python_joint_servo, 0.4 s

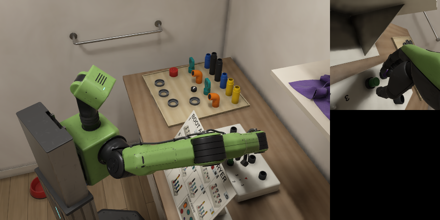R joints -31 132 93 56 50, 487 -320 114, 28 5 -96, -15 99 1, 32, tips 15 23 125, 24 70 125, 6 71 125, -10 40 66. Torso joints 540. Base. Camera -302 -846 1187, 48 57 -67, 76 -65 -2
arm.servo_j([-0.541, 2.305, 1.626, 0.983, 0.881])
arm.gripper.move(0.032)
arm.move_thumb(0.015, 0.023, 0.125)
arm.move_index(0.024, 0.070, 0.125)
arm.move_middle(0.006, 0.071, 0.125)
arm.move_ring(-0.010, 0.040, 0.066)
torso.move(0.540)
base.move(0.000, 0.000, 0.000)

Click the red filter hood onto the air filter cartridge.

arm.servo_j([-0.519, 2.320, 1.593, 1.042, 0.971])
arm.gripper.move(0.068)
arm.move_thumb(0.015, 0.005, 0.125)
arm.move_index(0.024, 0.088, 0.125)
arm.move_middle(0.006, 0.088, 0.125)
